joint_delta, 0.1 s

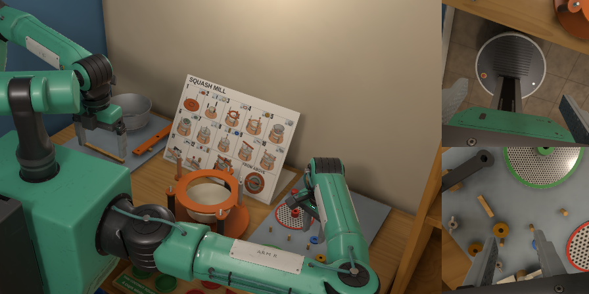R joints 102 87 -103 113 -90 89 -128, 455 -509 107, 0 1 -100, 45 89 1, 44. L joints 129 22 -84 127 -49 84 -75, 285 18 327, 1 0 -100, 0 -100 0, 110. Torso joints 621. Base. Camera -575 -683 1108, 74 33 -58, 42 -91 3

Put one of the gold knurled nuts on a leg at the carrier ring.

R469511486473478459475500 L500500500500500500500500
